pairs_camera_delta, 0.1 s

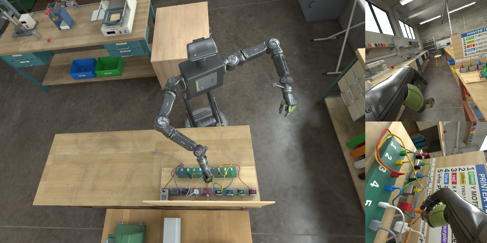R 155 387 1293, -22 85 48, 85 41 -33, 1, tips 14 39 124, 24 57 126, 6 52 125, -10 43 56, -22 41 51. L 685 -54 1331, -15 86 48, -24 -50 83, 23, tips 15 -21 125, 15 -73 125, 7 -44 74, -10 -40 66, -21 -39 60. Base. Camera 1492, -15 -43 -89

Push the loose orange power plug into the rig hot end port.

R: position x=+0 y=+0 z=+0 rotation rx=-0.2 ry=+0.0 rz=+0.1 grip=-1 thumb thumb_x=+1 thumb_y=+11 thumb_z=-4 index index_x=-2 index_y=-7 index_z=-3 middle middle_x=+0 middle_y=-5 middle_z=-3 ring ring_x=+0 ring_y=+0 ring_z=+0 little little_x=+1 little_y=-1 little_z=+0 | L: position x=+0 y=+0 z=+0 grip=-1 thumb thumb_x=+0 thumb_y=+0 thumb_z=+0 index index_x=+0 index_y=+0 index_z=+0 middle middle_x=+0 middle_y=+0 middle_z=-1 ring ring_x=+0 ring_y=-1 ring_z=-1 little little_x=+0 little_y=+0 little_z=+0 | base forward=+0 left=+0 turn_left=+0.0
